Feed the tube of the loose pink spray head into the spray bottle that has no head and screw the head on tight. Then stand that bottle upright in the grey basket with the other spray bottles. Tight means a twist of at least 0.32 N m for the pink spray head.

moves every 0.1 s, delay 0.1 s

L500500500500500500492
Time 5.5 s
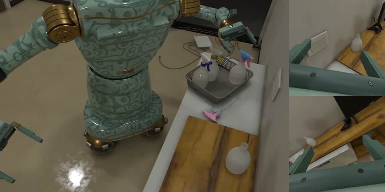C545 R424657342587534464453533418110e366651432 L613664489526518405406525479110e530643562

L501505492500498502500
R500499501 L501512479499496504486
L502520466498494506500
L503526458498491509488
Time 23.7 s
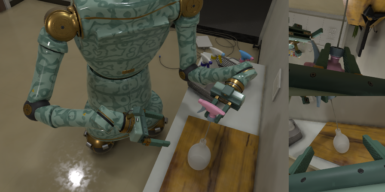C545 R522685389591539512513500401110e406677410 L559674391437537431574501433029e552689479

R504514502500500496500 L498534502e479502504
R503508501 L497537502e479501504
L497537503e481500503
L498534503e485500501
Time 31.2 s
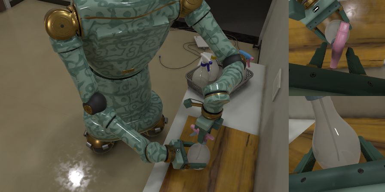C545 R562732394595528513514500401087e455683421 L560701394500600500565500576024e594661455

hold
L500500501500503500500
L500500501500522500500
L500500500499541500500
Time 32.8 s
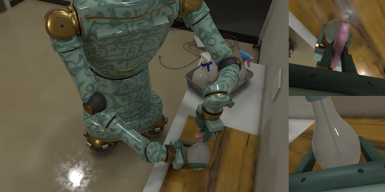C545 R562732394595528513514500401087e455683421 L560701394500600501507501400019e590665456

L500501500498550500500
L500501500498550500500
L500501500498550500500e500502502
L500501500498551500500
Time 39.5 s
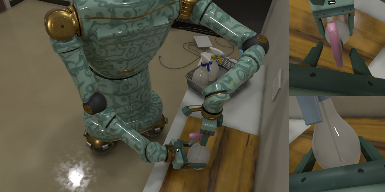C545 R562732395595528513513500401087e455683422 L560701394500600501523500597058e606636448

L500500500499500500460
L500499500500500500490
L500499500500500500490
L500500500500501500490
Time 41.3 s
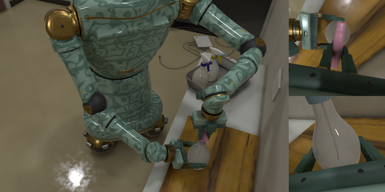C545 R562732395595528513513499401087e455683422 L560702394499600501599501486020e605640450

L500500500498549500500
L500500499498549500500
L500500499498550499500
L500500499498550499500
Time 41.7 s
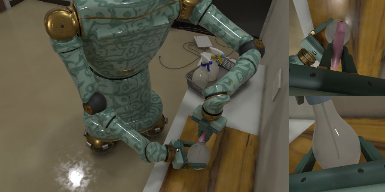C545 R562732395595528513513499401087e455683422 L560702394499600501561501421020e604642450

L500500499498549500500e498508504
L500500500498550500500
L500500500498549500500
L499500499498543500500
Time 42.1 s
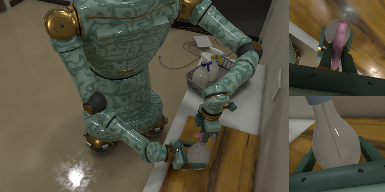C545 R562732395595528513513499401087e455683422 L560702394500600501491501400020e603644451

L499500499498537500500
L499500500498529501500
L499500500499523501500
L499500500499519501500
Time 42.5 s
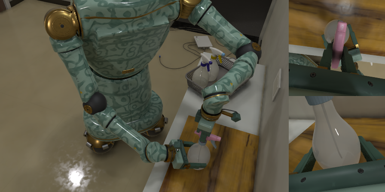C545 R562732394595528512513499401087e455683422 L560702394501600501447501415020e603646451

L499500500499514501500
L499499500499508501500
hold
hold
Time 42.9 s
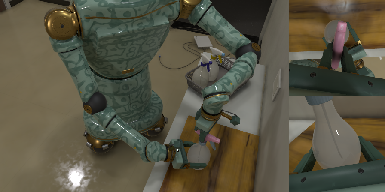C545 R562732394595528511512499401087e455683422 L560702394501600500437501422020e603646451

R500499500500500500500
hold
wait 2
R500499500500500500500
hold
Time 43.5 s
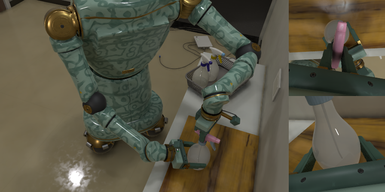C545 R562732394595528510511499401087e455683422 L560702394500600500437500423020e603646452

hold
hold
R500499501500500500523
hold
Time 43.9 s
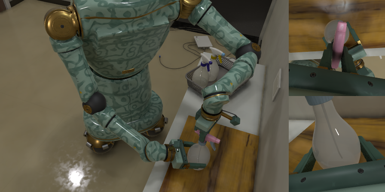C545 R562731394595528510511499401102e455683423 L560702394500600500436500423020e603646452

hold
hold
hold
R490497499501498500500
R474492497501497500500
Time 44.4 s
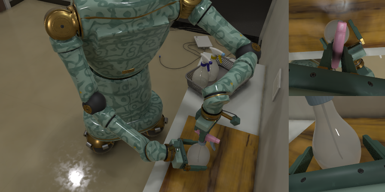C545 R561731394595528511512500401110e453684422 L560702394500600500436500423020e603646452

R464489496500498501500 L502490504
R462486495499499502500 L506475509
R462482494499499508500e453500490 L512465518
R463477493498499517500e455492479 L517464528
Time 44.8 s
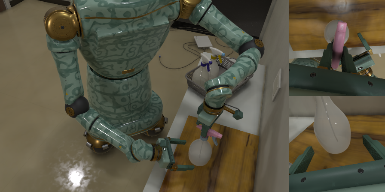C545 R544725392593535513514500401110e433685419 L563693398500600499436499423020e608640455

R464472492497499523500e460484469 L523469537
R463469490496500526500e470478464 L528479545
R468474490497501523500 L531488550
R483486494498500512500 L532493552
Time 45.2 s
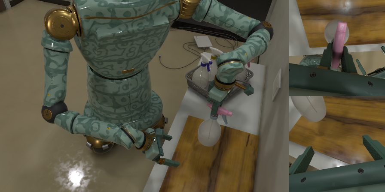C545 R529713388575565510513500401110e419677406 L574683417499600499436499423020e618632475

L532495552
L533496553501500499500
L533496553
R499499501 L533496552
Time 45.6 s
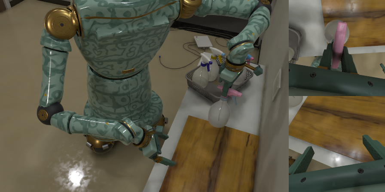C545 R528713387573567510514500401110e418677404 L589681439500600499436499423020e621620504

L533495553
L532495552
L530495552e470461552
L527496554e465467547
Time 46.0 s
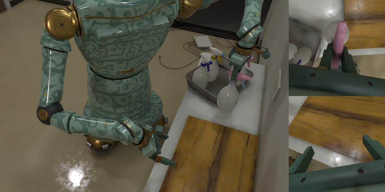C545 R527713387574567510514500401110e418677404 L603679462500600500437499423020e611600530

L523496557e460470544
L517496558e456475540
L510497560e453481537
L502498561501501500500e449485534
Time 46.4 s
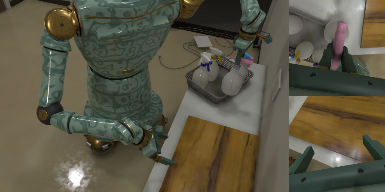C545 R527713388573567510514500401110e418677404 L611678488499600499437499422020e592589549

R500499500 L497498557e450489529
L495499548500500500500e456494521
L496499534e468497514
L497499516
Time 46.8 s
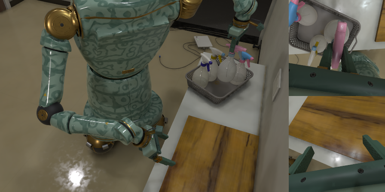C545 R527712387574567510514500401110e418677404 L609678509499600498437498423020e572586560

hold
L500500500
hold
L499508500
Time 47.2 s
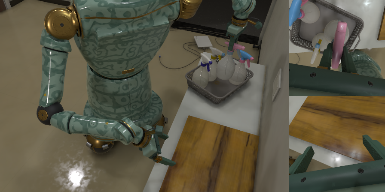C545 R528713387573567510514500401110e418677404 L609678510499600499437499423020e572586560

L497526498500500501500
L496539498501500502500e522521497
L498540499e521524497
L499534500e516521498
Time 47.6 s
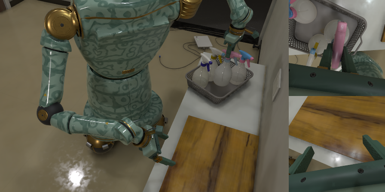C545 R528713387573567510514500401110e418677404 L608693509497600500437498423020e580594559

L500528500e512517498
L500519500
L500508500
hold
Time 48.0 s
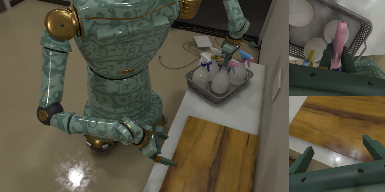C545 R528713387573567510514500401110e418677404 L608702509497600500437498423020e584600557

hold
hold
L499500501
L499502501
L500503500
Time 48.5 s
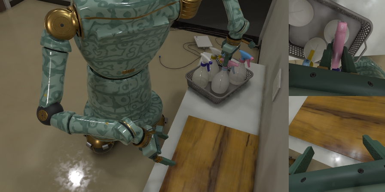C545 R527713387573567510514500401110e418677404 L607703509497600500437498423020e584600557

L501504500
L500504500
L500505500
L500505500
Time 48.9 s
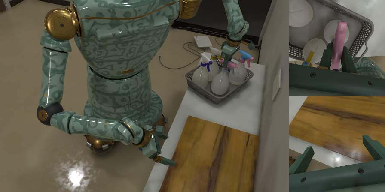C545 R528713387573567510514500401110e418677404 L608705509497600500437498423020e586601557

L500505500
L500499500
L500499500
hold
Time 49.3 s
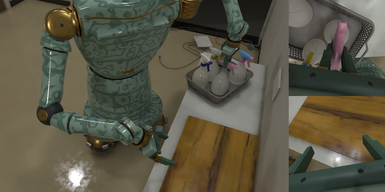C545 R528713387573567510514500401110e418677404 L608705509497600500437498423020e586601557

hold
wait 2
L500500500499500500524
hold
hold
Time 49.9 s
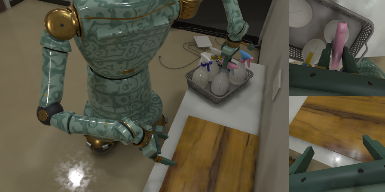C545 R528713387573567510514500401110e418677404 L608705509497600499437498423044e586601557

hold
L500496501
L500484501
L499472500500500500505e487484504
